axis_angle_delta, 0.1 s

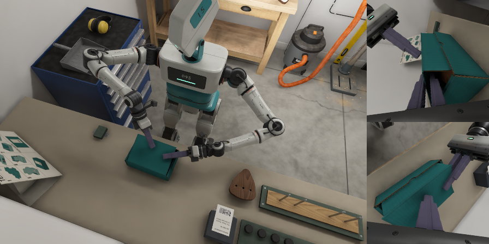R 491 -55 132, 32 39 -86, 57 65 51, 0. L 511 26 98, 42 -89 -17, -34 2 -94, 11. Base. Camera 908 228 1151, -50 -15 -85, -33 94 3

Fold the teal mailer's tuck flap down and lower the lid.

right position: 0.0 0.0 0.0
left position: 0.0 0.0 -0.2; rotation: -0.56 0.61 -0.56 0.6; gripper: 1.9
base: 0.0 0.0 0.0
